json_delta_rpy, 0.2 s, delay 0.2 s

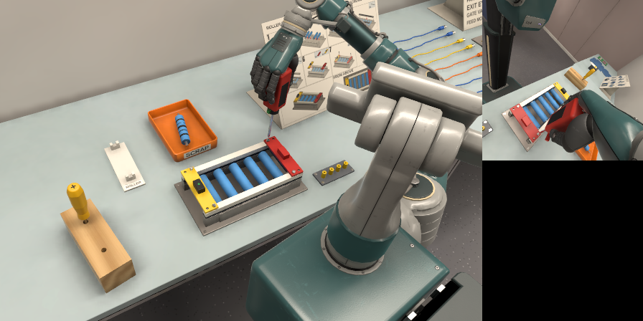R 475 -269 233, -4 0 -100, -20 98 0, 36, tips 21 24 124, 20 75 125, 3 75 125, -13 71 122, -27 74 110. Base. Camera -61 294 865, 50 -43 -75, -61 -79 6

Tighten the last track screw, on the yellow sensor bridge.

{"arm": {"position": {"x": 5.9, "y": 37.3, "z": 0.9}, "rotation": {"roll": -0.2, "pitch": 0.6, "yaw": -3.5}, "grip": 0.22, "thumb": {"thumb_x": -1.2, "thumb_y": -0.2, "thumb_z": 0.0}, "index": {"index_x": 1.2, "index_y": 0.3, "index_z": 0.2}}}
